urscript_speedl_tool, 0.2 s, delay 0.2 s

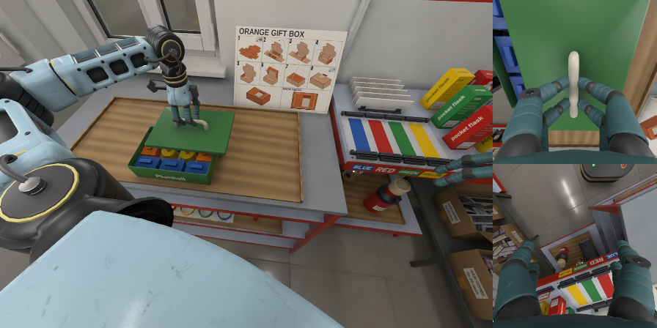R 481 345 168, 0 100 0, -84 0 54, 112, tips 19 -66 131, 19 66 131, -19 66 131, -19 -66 131. L -184 414 456, 0 100 0, 13 0 99, 7, tips 18 10 130, 19 -13 131, -19 -13 130, -19 10 130. Base. Head 33 56. Camera 553, 0 83 56, 100 0 0

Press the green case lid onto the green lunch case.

speedl(in_tool([0.003, 0.000, -0.001, 0.00, 0.00, 0.00]), a=5) # right
rq_move(0) # right
set_thumb([0.000, 0.000, 0.000]) # right
set_index([0.000, 0.000, 0.000]) # right
set_middle([0.000, 0.000, 0.000]) # right
set_ring([0.000, 0.000, 0.000]) # right
speedl(in_tool([0.048, -0.087, 0.007, 0.00, 0.00, 0.00]), a=5) # left
rq_move(255) # left
set_thumb([0.000, 0.000, 0.000]) # left
set_index([0.000, 0.000, 0.000]) # left
set_middle([0.000, 0.000, 0.000]) # left
set_ring([0.000, 0.000, 0.000]) # left
set_base([0.000, 0.000, 0.00])
set_head([0.00, 0.00])
